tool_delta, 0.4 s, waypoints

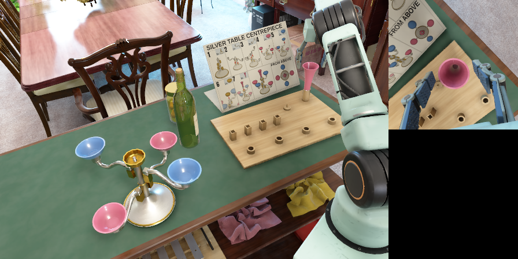R 401 630 1091, 2 98 21, 100 0 -10, 80. Base. Camera 819, -7 65 76, 99 10 0

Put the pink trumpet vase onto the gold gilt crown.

R498500511500500500500 B500500500
